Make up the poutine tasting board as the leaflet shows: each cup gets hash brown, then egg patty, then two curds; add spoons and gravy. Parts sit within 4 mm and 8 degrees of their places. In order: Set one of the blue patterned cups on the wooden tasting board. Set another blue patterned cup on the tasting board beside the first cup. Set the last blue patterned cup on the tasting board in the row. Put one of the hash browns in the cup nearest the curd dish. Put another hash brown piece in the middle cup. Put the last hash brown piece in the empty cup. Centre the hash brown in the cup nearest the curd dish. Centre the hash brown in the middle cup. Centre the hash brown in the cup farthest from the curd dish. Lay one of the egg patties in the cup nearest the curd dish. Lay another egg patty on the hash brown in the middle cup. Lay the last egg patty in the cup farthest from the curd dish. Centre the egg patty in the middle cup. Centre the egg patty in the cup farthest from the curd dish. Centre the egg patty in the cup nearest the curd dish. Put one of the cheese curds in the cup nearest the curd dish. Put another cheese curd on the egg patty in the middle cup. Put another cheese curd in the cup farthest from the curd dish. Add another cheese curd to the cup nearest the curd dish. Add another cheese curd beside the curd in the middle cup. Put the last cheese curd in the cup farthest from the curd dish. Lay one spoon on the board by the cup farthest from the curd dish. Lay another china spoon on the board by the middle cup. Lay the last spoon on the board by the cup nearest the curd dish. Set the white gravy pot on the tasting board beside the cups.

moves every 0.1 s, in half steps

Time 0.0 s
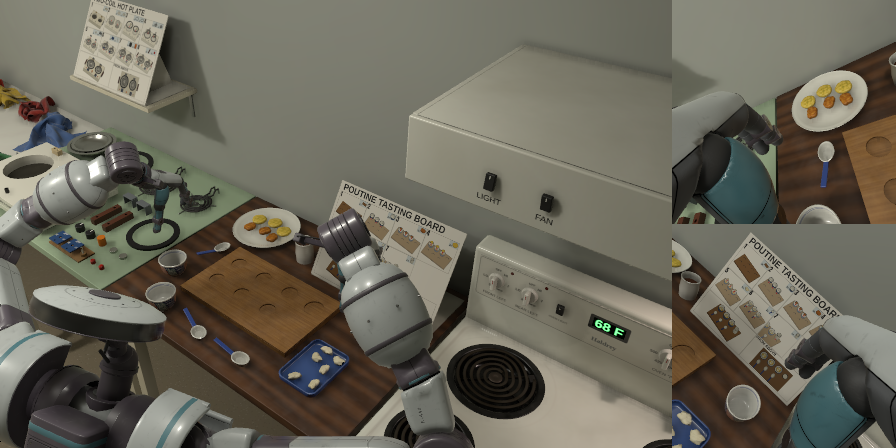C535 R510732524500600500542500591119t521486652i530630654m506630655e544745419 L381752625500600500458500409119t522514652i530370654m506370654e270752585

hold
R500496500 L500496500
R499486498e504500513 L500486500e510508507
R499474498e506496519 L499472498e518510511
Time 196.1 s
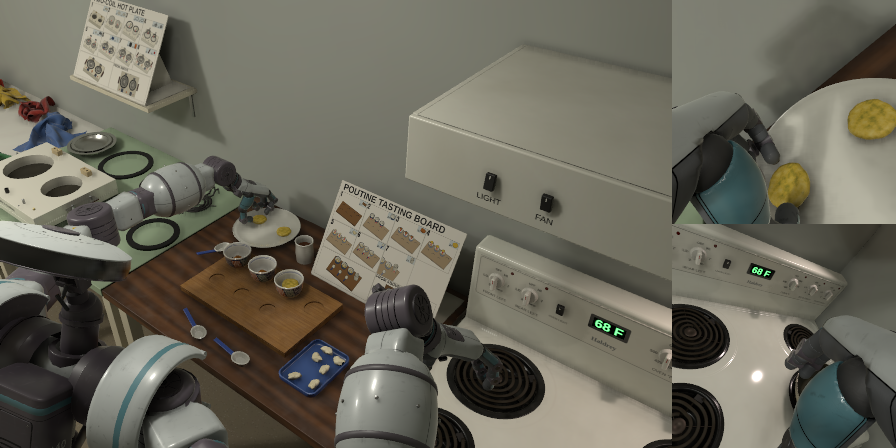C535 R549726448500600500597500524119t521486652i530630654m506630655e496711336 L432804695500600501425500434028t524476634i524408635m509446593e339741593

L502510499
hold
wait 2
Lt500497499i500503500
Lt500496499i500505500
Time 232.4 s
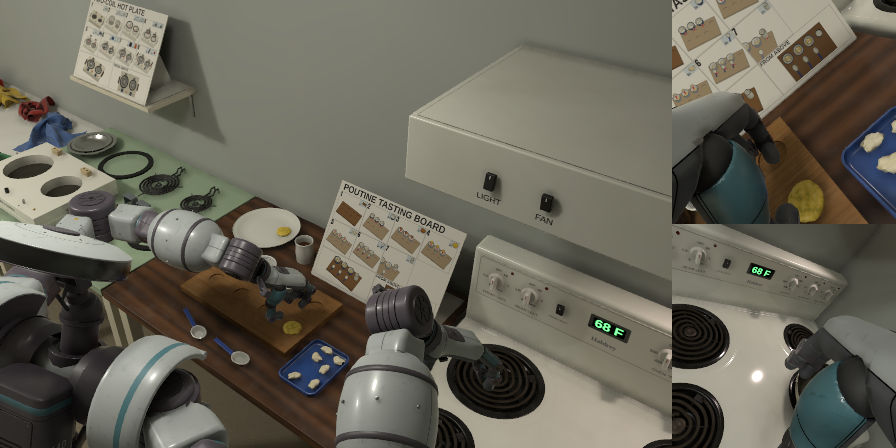C535 R549727448500600500597500524119t521486652i530630654m506630655e496711336 L466787561499600500418500443030t524477633i525407635m509445592e341733594

L501498502499574498500
L501498502499580498500
L502498501498578499500e468474503
L502498501498572499500
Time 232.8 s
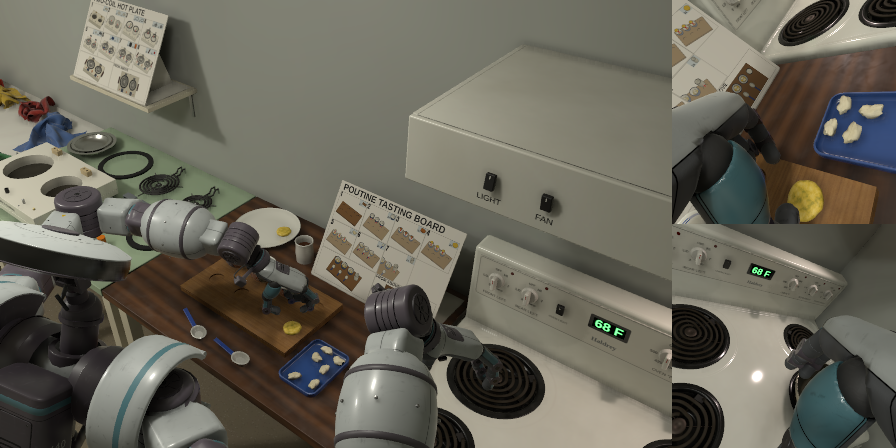C535 R549726448500600500597500524119t521486652i530630654m506630655e496711336 L467786561499600501400499496030t524477633i525407635m509445592e332730595

L503496503498570499500
L502500501498570499500e510510499
L502498501498570499500
L502500501498572501500e536546494
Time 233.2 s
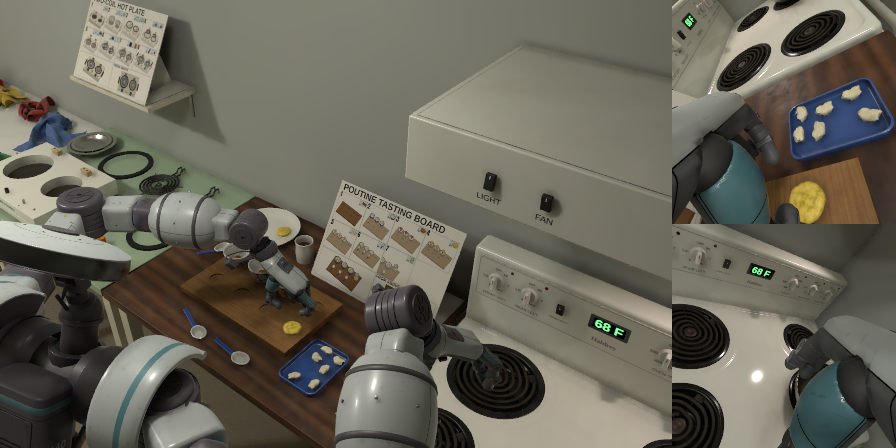C535 R549726448500600500597500524119t521486652i530630654m506630655e496711336 L467786561500600501411500546030t524477633i525407635m509445592e334731595

L502500501498574501500
L504500499498578501500
L504500499499580502500
L503500497499578502500e581510485
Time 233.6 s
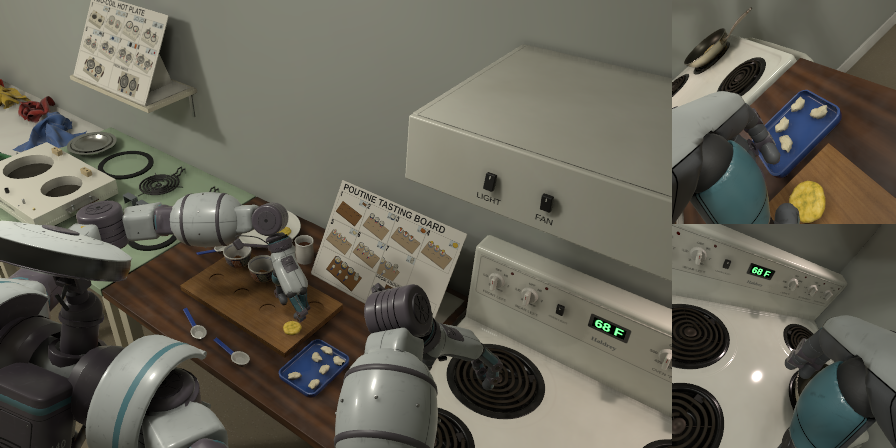C535 R549726448500600500597500524119t521486652i530630654m506630655e496711336 L467786561501600500451500587030t524477633i525407635m509445592e345740592

L503500497499572502500
L502498499501554502500
L502500499501536502500
L500500500501518502500
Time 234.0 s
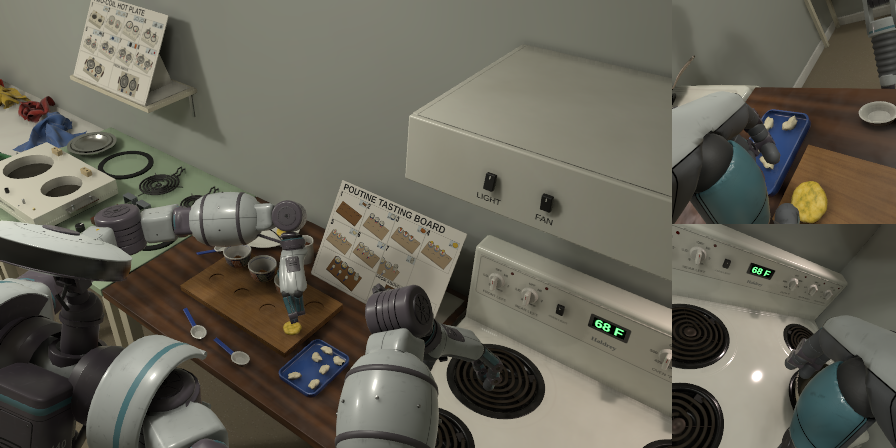C535 R549727448500600500597500524119t521486652i530630654m506630655e496711336 L468786561501600500484501599030t524477633i525407635m509445592e357741590

hold
hold
hold
L500514500
L502530499e502508499
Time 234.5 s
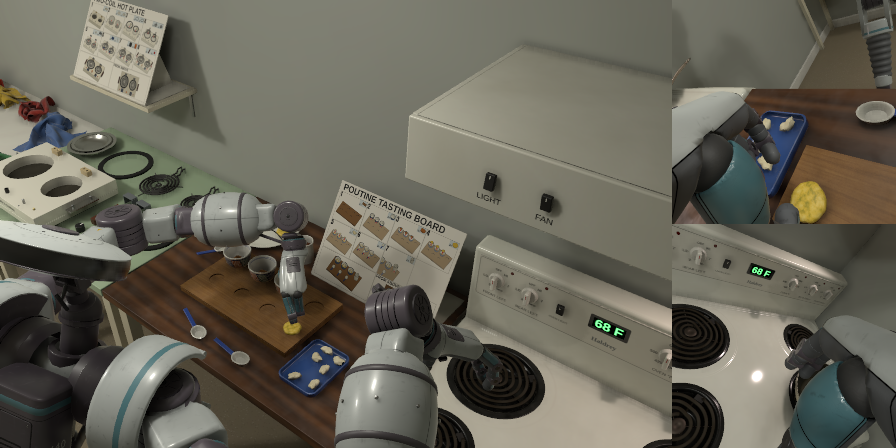C535 R549726448500600500597500524119t521486652i530630654m506630655e496711336 L468787561501600500485500599030t524477633i525407635m509445592e358741589

L502550499501500502500e501516498
L501556502e501522496
L500550500
L500534500
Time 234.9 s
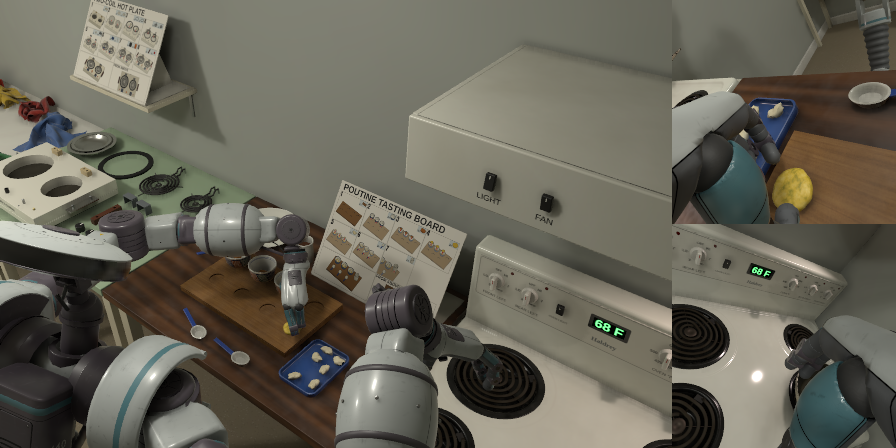C535 R549726448500600500597500524119t521486652i530630654m506630655e496711336 L468797561499600500485500599030t524477633i525407635m509445592e359745589

L500524500
L500518500
L500510500
L500504500
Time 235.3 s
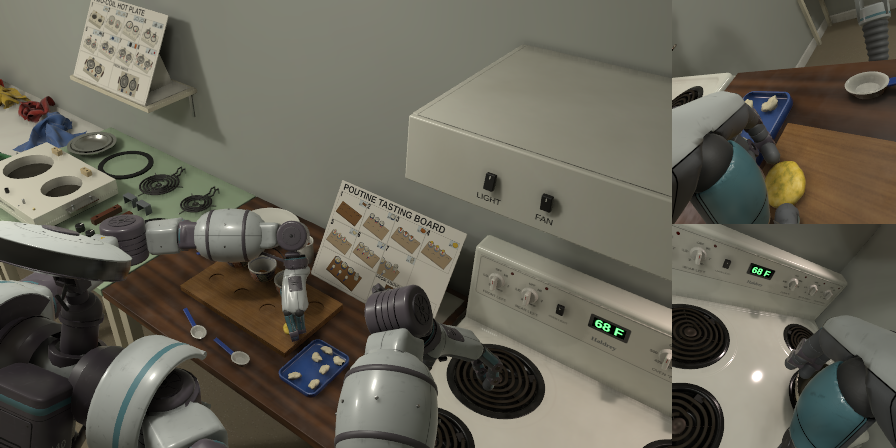C535 R549727448500600500597500524119t521486652i530630654m506630655e496711336 L468801561500600500485500599030t524477633i525407635m509445592e359748588

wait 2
Lt500496500i500504500
Lt500495500i500505500
hold
Lt500496500i501505500
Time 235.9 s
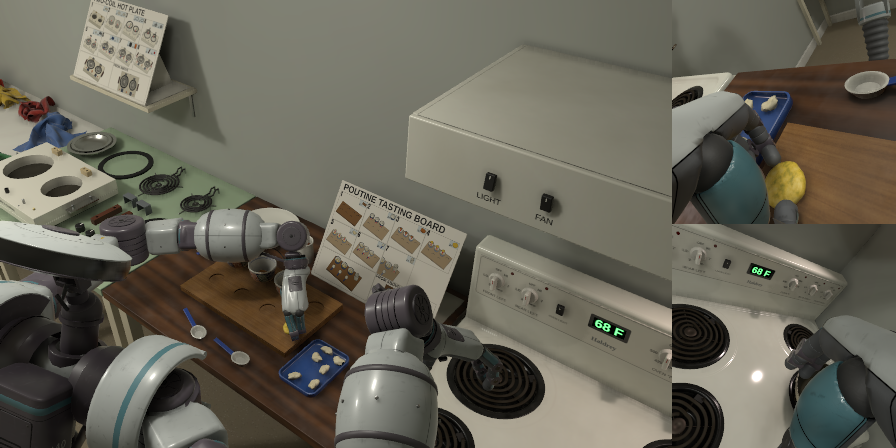C535 R549727448500600500597500524119t521486652i530630654m506630655e496711336 L468801561500600500485500599025t524473633i525411635m509445592e359748588

Lt500500499i500502499
Lt500498499i500503499m500501497
Lm500501496
Lt501496499i501503499
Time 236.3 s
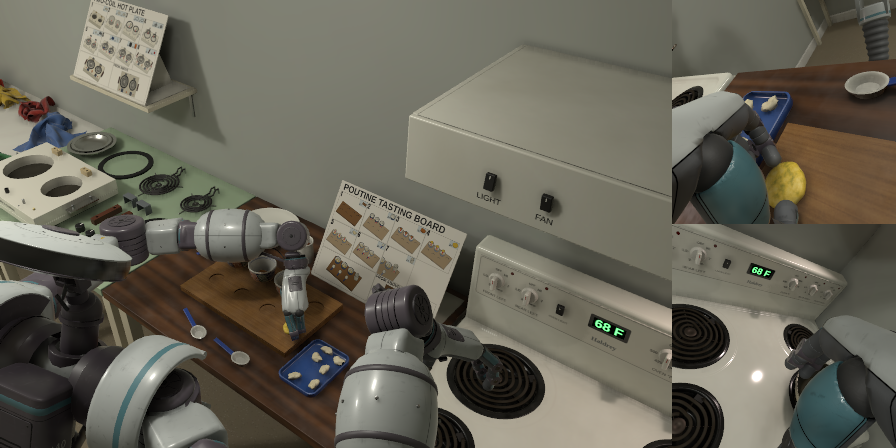C535 R549727448500600500597500524119t521486652i530630654m506630655e496711336 L468801561500600500485500599024t524473633i525412635m509446590e359748588

Lm500500496
Lm500500496
Lt500497499i500504499m500500496
L500500500m500500496
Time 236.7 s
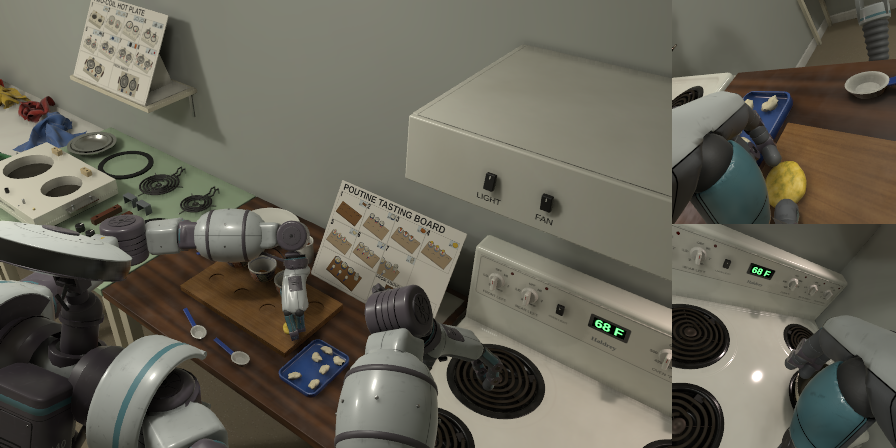C535 R549727448500600500597500524119t521486652i530630654m506630655e496711336 L468801561500600500485500599024t525473633i525412635m509446586e359748588

hold
L500498500
hold
L500496500
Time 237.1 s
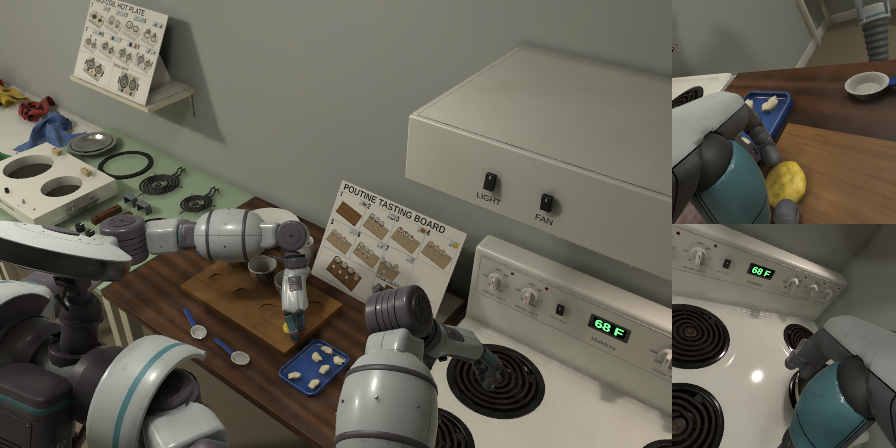C535 R549727448500600500597500524119t521486652i530630654m506630655e496711336 L468801561500600500485500599024t525473633i525412635m509446583e359748588

L500494500
L500492500
L500490500
L500486500
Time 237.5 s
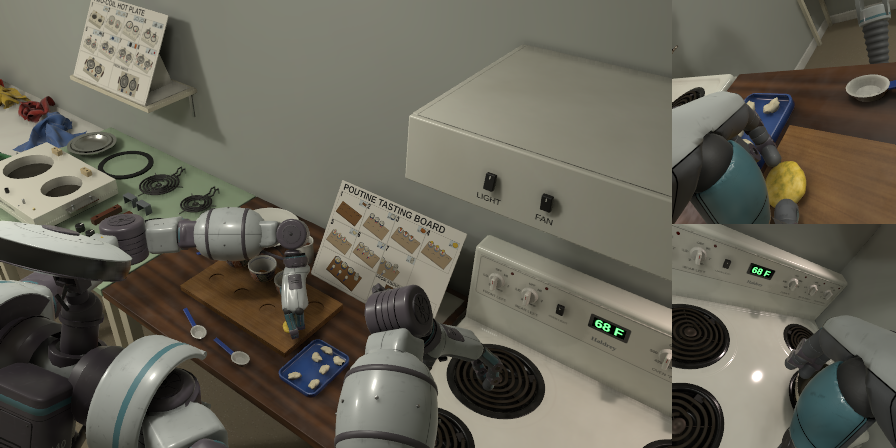C535 R549727448500600500597500524119t521486652i530630654m506630655e496711336 L468800561500600500485500599023t525473633i525412635m509446583e359747588

L500474500
L499458502500496500500e495474506
L496450514500484500500e478470511
L487452529500468500500e454474515
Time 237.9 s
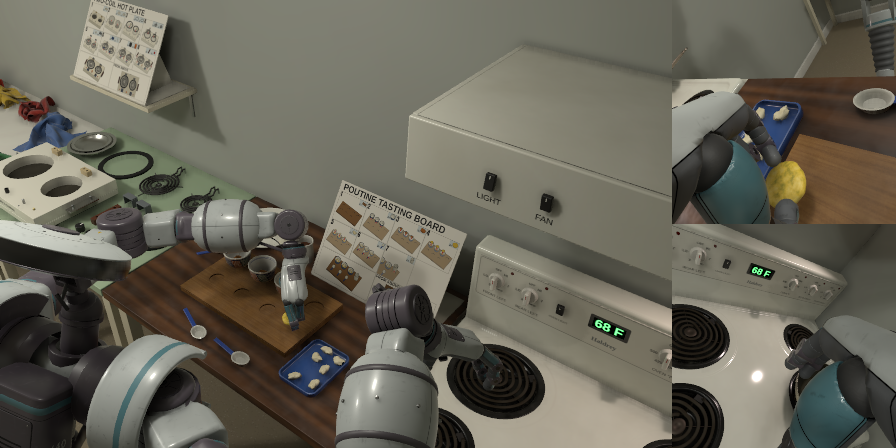C535 R549727448500600500597500524119t521486652i530630654m506630655e496711336 L468791562500600500480500598023t525473633i525412635m509446583e357742590

L475466545500452500500e433482520
L471476558500438500500e410484520
L467488566499428498500e401488516
L468490568499426498500e400486513
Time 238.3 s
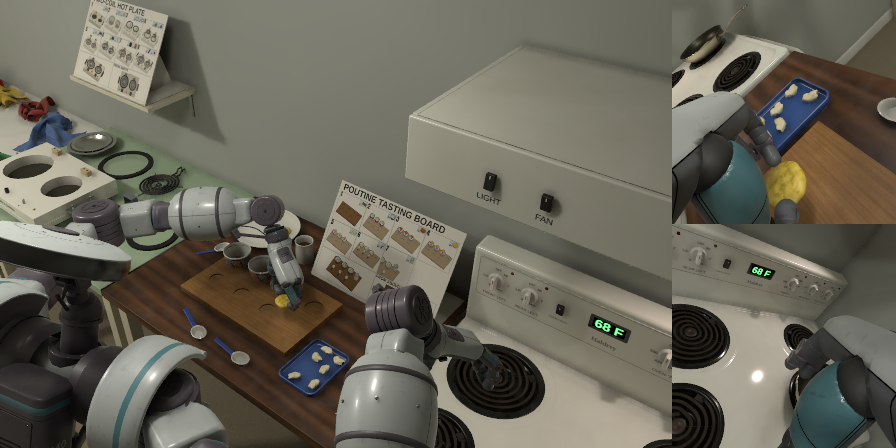C535 R549727448500600500597500524119t521486652i530630654m506630655e496711336 L462786574499600501441499581023t525473633i525412635m509446583e340739593

L469490565499426498500e407480508
L468492563499426498500e412478505
L469492565501426498500e415472502
L467492566501428498500e425470499
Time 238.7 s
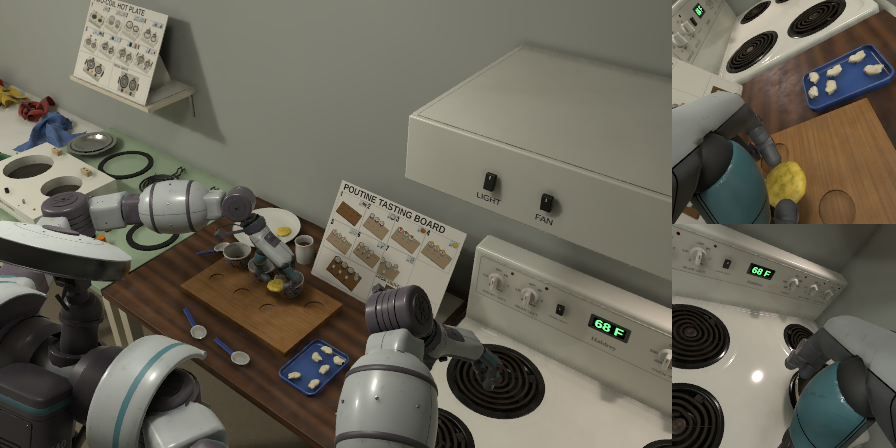C535 R549727448500600500597500524119t521486652i530630654m506630655e496711336 L456784587499600500407499538023t525473633i525412635m509446583e321733594

L467492566501428498500e432468497
L467492566502426499500e444468495
L469492565502426499500e457472496
L471492565502426499500e463476496
